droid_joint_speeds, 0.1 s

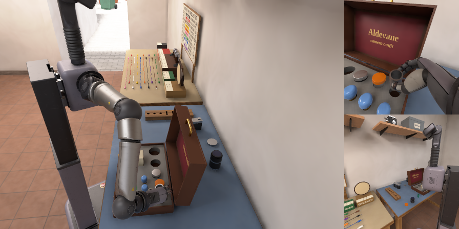R joints 144 74 -83 72 -97 95 76, 155 -560 98, 41 54 -73, 89 -43 18, 27, tips 13 21 104, 20 61 105, 5 59 104, -9 36 47. Torso joints 833. Base. Camera -111 -1015 803, 46 69 -56, 84 -54 4

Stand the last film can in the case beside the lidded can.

[-0.01, 0.09, 0.08, -0.09, -0.05, -0.11, 0.00, 0.85, 0.000, 0.000, 0.000, 0.000, 0.000, 0.000, 0.000, 0.000, 0.000, 0.000, 0.000, 0.000, 0.000, 0.000, 0.000, 0.00]
